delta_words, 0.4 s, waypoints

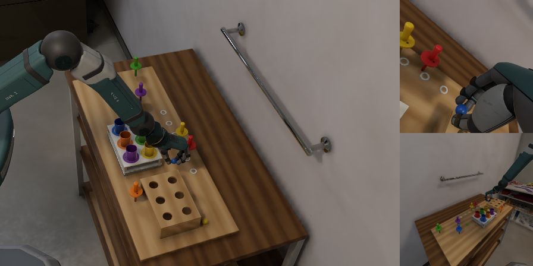R 59 1383 1187, 0 100 0, 96 0 27, 13, tips 15 32 124, 24 61 125, 7 61 125. Base. Camera 2302, 8 72 69, 99 -10 0

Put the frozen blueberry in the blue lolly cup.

R left 123 up 35 away 110 ccw 15 close 13t500503499i500499500m499499500
